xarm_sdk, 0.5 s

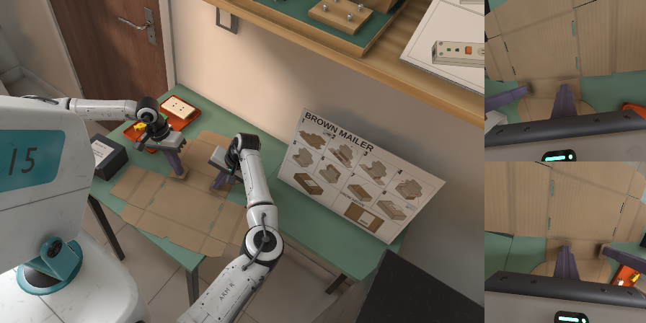R 561 31 29, -9 30 -95, -26 91 32, 0. L 523 163 29, 9 -31 -95, -26 91 -32, 0. Base. Camera 68 -341 955, 53 31 -79, 60 -80 9
right.set_servo_cartesian([560.8, 30.9, 29.4, 161.6, 0.1, -164.2])
right.set_gripper_position(0)
left.set_servo_cartesian([522.6, 162.9, 28.9, -161.5, -0.1, -164.1])
left.set_gripper_position(0)
base.move(0.0, 0.0, 0.0)

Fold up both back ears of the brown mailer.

right.set_servo_cartesian([566.5, 13.2, 50.8, 166.4, 0.3, -164.2])
left.set_servo_cartesian([517.3, 180.0, 50.6, -166.7, 0.0, -164.1])
base.move(-0.1, 0.0, 0.0)
